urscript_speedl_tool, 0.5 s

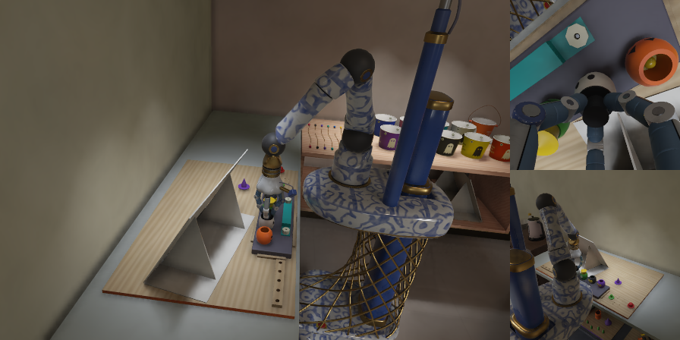R 82 689 995, 0 100 0, -94 0 -33, 21, tips 0 -17 147, 16 9 146, -16 10 146. Base. Camera 787, 3 47 88, 100 -6 0

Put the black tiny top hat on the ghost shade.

speedl(in_tool([0.000, 0.000, -0.008, 0.00, 0.00, 0.00]), a=5)
rq_move(206)
set_thumb([0.000, -0.016, 0.004])
set_index([0.014, 0.009, 0.005])
set_middle([-0.015, 0.009, 0.004])
set_base([0.000, 0.000, 0.000])
